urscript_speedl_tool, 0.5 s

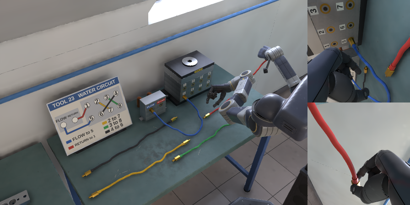R 713 1046 1587, 64 58 50, -68 12 72, 2, tips 16 36 124, 16 61 125, 7 45 63, -10 43 56, -22 42 51. L 320 1128 1259, -54 58 -61, 68 -12 -72, 19, tips 15 -23 125, 15 -70 125, 6 -43 74, -10 -40 66, -21 -39 60. Base. Camera 1220, 0 67 75, 100 0 0

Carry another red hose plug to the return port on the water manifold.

speedl(in_tool([0.099, 0.013, 0.145, 0.00, 0.00, 0.00]), a=5) # right
rq_move(255) # right
set_thumb([-0.002, -0.020, 0.012]) # right
set_index([-0.006, 0.018, 0.014]) # right
set_middle([0.000, 0.002, -0.002]) # right
set_ring([0.000, 0.000, 0.000]) # right
set_little([-0.001, 0.000, -0.002]) # right
speedl(in_tool([0.000, 0.000, 0.000, 0.00, 0.00, 0.00]), a=5) # left
rq_move(206) # left
set_thumb([0.000, 0.000, 0.000]) # left
set_index([0.000, 0.000, 0.000]) # left
set_middle([0.000, 0.000, 0.000]) # left
set_ring([0.000, 0.000, 0.000]) # left
set_little([0.000, 0.000, 0.000]) # left
set_base([0.000, 0.000, 0.000])
